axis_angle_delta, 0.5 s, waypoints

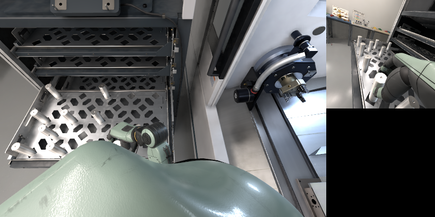R 100 352 153, -30 11 -95, -10 98 14, 30, tips 20 32 148, 31 81 150, 8 81 150, -13 52 68. Base. Head 45 57. Camera 80 50 811, 38 38 -84, 71 -71 0

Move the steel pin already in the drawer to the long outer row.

position: -0.7 -0.8 -0.4; rotation: 0.95 0.17 -0.25 0.2; gripper: 1.4; thumb: 0.2 2.2 -0.7; index: -0.2 -1.2 -0.3; middle: 0.0 -1.0 -0.4; ring: 0.0 0.0 0.0
base: 0.0 0.0 0.0
